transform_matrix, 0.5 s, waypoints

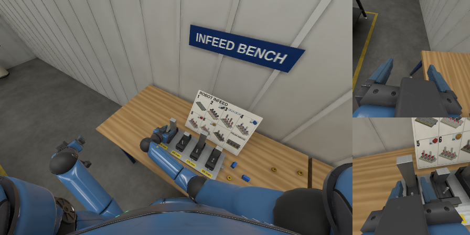R 558 30 129, 72 -49 -49, -57 -83 0, 49. L 392 508 265, 58 55 -60, 71 -70 5, 94. Base. Camera 104 -1 851, 61 -2 -79, -3 -100 0
right matrix: 0.408 -0.565 0.717 0.558 -0.277 -0.825 -0.493 0.030 0.870 0.002 -0.493 0.129; gripper: 0.049
left matrix: 0.392 0.710 0.585 0.392 0.455 -0.702 0.548 0.508 0.800 0.052 -0.598 0.265; gripper: 0.094
base: 0.000 0.000 0.000

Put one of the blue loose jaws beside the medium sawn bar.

right matrix: 0.408 -0.568 0.715 0.511 -0.280 -0.823 -0.495 0.017 0.869 0.002 -0.495 0.136; gripper: 0.062
left matrix: 0.392 0.710 0.585 0.393 0.455 -0.702 0.548 0.507 0.800 0.051 -0.598 0.265
